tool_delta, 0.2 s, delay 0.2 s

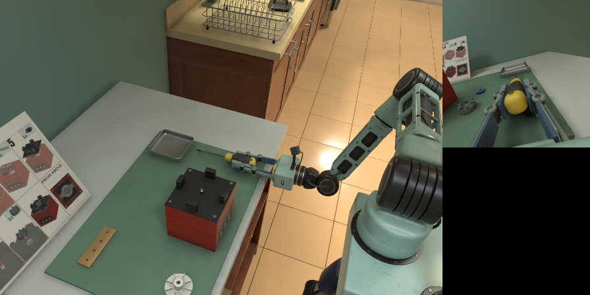R 100 817 851, -93 6 37, 36 -1 93, 31. Base. Camera 855, 3 67 74, 100 -5 0

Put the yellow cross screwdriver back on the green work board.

R494500500500500501469
